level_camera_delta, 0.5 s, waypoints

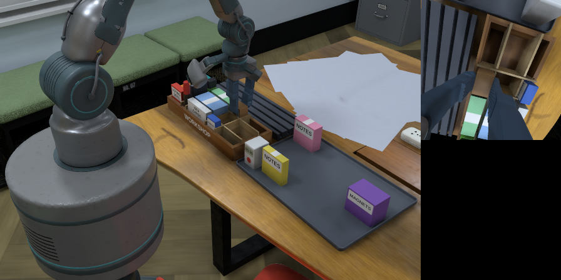R 51 714 1169, -1 100 0, -83 -1 -56, 30. Base. Camera 1556, -2 58 82, 100 3 0

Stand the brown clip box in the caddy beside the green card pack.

R500512500500500500497 B501499500
